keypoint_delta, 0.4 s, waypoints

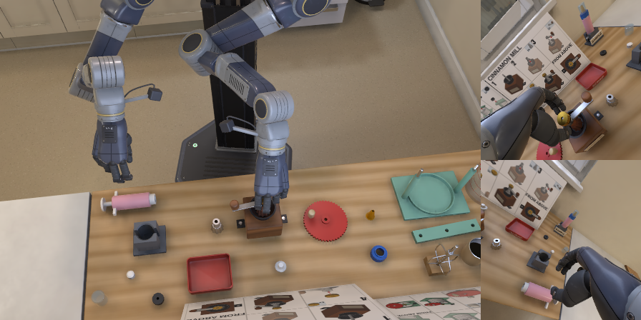R -287 928 545, 0 100 0, -3 0 -100, 32, tips 15 23 124, 23 70 125, 6 70 125, -10 40 66, -21 39 60. L 36 982 491, 1 100 0, 6 0 100, 32, tips 15 -23 125, 24 -70 125, 6 -70 125, -10 -41 65, -22 -40 58. Base. Camera 1929, -2 85 52, 100 2 0

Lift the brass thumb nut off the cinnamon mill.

R500500500500500505500500496t500500500i500500500m500500500r500500500l500500500 L501500499532500477462500525t499500500i500500500m500500500r500501500l500501501 B500500500
